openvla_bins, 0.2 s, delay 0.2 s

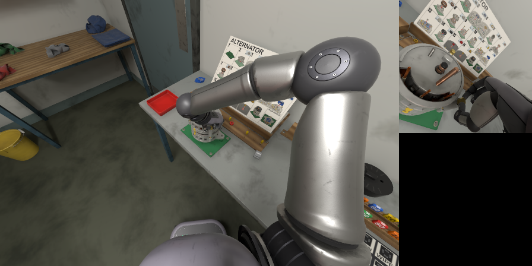R 51 -18 579, 0 58 82, 90 -35 25, 3, tips 14 26 90, 15 47 93, 6 37 56, -8 34 50. Base. Head -6 54. Camera 613, 0 -58 -81

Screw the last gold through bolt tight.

128 127 129 128 91 76 5 127 121 131 126 138 134 128 128 129 128 128 129 128 128 128 128 128
